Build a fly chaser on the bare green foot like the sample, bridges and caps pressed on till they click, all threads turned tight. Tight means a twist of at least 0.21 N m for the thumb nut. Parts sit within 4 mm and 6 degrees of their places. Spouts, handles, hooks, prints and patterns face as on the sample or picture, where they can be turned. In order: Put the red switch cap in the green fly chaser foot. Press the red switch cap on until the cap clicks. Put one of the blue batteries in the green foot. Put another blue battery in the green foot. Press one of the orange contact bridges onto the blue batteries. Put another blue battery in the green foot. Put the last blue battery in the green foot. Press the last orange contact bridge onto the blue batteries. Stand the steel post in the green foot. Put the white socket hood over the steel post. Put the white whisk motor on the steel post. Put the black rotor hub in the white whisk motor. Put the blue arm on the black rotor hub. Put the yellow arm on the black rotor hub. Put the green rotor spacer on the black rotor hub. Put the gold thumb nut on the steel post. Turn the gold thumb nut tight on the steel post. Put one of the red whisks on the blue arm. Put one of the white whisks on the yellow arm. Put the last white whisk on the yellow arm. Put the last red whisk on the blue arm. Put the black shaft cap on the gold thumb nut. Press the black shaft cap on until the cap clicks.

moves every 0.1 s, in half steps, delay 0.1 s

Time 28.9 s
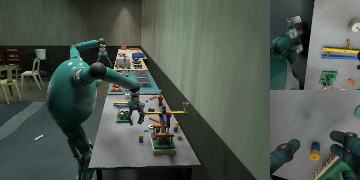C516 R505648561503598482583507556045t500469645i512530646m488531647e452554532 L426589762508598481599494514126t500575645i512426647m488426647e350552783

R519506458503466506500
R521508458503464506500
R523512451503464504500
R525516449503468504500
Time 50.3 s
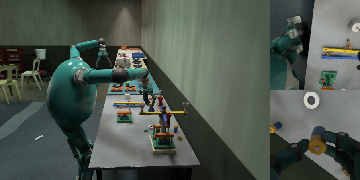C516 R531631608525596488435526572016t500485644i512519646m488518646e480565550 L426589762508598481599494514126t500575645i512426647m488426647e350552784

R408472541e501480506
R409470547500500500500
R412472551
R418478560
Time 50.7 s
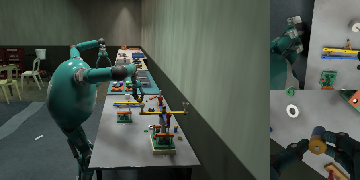C516 R511624617526596488435526572016t500485644i512519646m488518646e481561551 L426589762508598481599494514126t500575645i512426647m488426647e350552784

R423488569
R435508575
R448530579
R458556569t500521490i500480492
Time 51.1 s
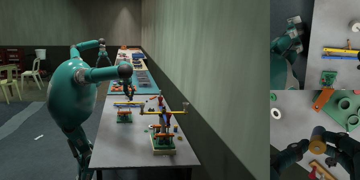C516 R494622632526596488435526572016t500485644i512519646m488518646e490562565 L426588762508598481599494514126t500575645i512426647m488426647e350552784

R467576555e533544579
R481590540
R493590530
R499572516
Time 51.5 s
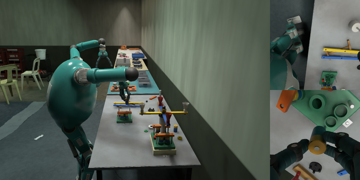C516 R487641645525596488435526572016t500485644i512519646m488518646e499575584 L426588762508598481599494514126t500575645i512426647m488426647e350552784

R499546508
R500522502
R500506500t500515494i500485494m500484494
Rt500513495i500486495m500486494
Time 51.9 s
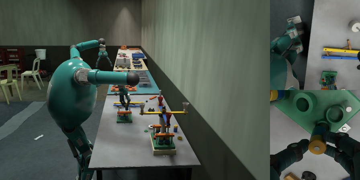C516 R487649647525596488435526572016t500485644i512519646m488518646e499579586 L426588762508598481599494514126t500575645i512426647m488426647e350552784

hold
R500500500502500502500
R502504498510500508500
R503506495515500516500
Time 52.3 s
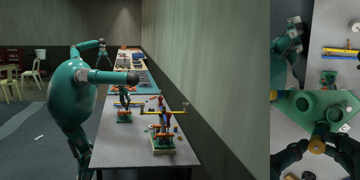C516 R487649647525596489435525572017t500484645i512518646m488518646e499579585 L426589762508598481599494514126t500575645i512426647m488426647e350552784

R503508495513498514500
R502510498510498508500
R500516500
R500520500
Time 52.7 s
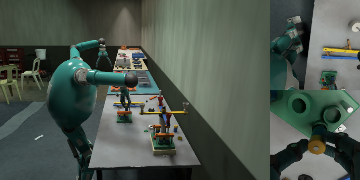C516 R487651646516599498433512573017t500484645i512518646m488518646e497580577 L426588762508598481599494514126t500575645i512426647m488426647e350552784

R500526500t500516493m500486494
R500526500t500519492i500484493m500484493
R500514500t500521490i500482492m500482492
Rt500522490i500481492m500481492
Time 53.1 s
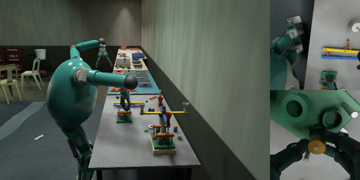C516 R487657646516599498433512573017t500484645i512518646m488518646e497583577 L426589762508598481599494514126t500575645i512426647m488426647e350552784

hold
hold
Rt500511496i500490497m500490497
Rt500499500i500499500m500499500
Rt500498500i500501500m500501500
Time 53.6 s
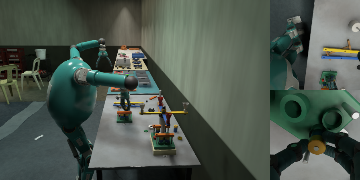C516 R487657646516599498433512573017t500484645i512518646m488518646e497583577 L426589762508598481599494514126t500575645i512426647m488426647e350552784

R500498500t500497500i500503500m500503500
R500486500t500497500i500504500m500504500
R502466498t500491500i500509500m500508500
R512442490500502500500t500488500i500509500m500510500
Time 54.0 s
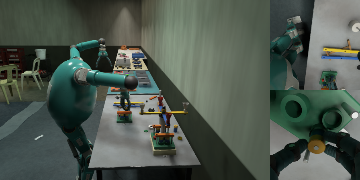C516 R487656646516599498433512573023t500480645i512521646m488521646e497583577 L426589762508598481599494514126t500575645i512426647m488426647e350552784

R525428479500504500500m500508500
R550446462500508500500
R573474446500514498500i500502500e470466438
R584494436500518498500e469476441
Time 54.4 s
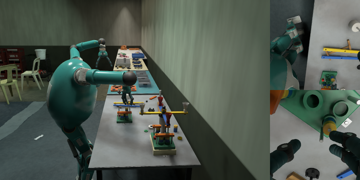C516 R495643640516599498437512576044t500469645i512530646m488530646e492572566 L425589762508598481599494514126t500575645i512426647m488426647e350552784

R586500435500520498500
R584506436500520498500
R584506438499520496500
R584508438499520496500
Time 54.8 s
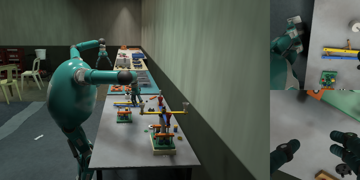C516 R512643627517598495447513584045t500469645i512530646m488530646e487570558 L426589762508598481599494514126t500575645i512426647m488426647e350552784

R584508436499520496500
R584508438499520496500
R584510436499520496500
R584510438499520496500
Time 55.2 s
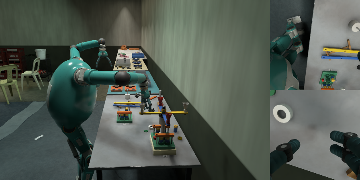C516 R530644613518598492461514591045t500469645i512530646m488530646e484571554 L426588762508598481599494514126t500575645i512426647m488426647e350552784

R584508438499520496500e505502507
R584508438499520496500
R586508437499520496500
R584512438498520498500
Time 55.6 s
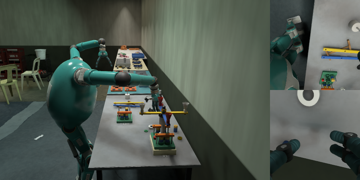C516 R549646598519598489476515596045t500469645i512530646m488531646e485572554 L426588762508598481599494514126t500575645i512426647m488426647e350552784

R584514438499520496500
R582518440499518496500
R575524443498514498500
R554526462498508498500
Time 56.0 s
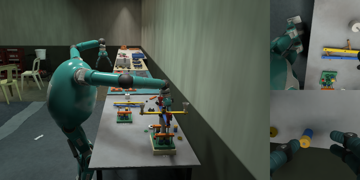C516 R567650584518597486490516598045t500469645i512530646m488531646e490578561 L426589762508598481599494514126t500575645i512426647m488426647e350552784

R531524480
R513514492
R504506497500500498500
hold
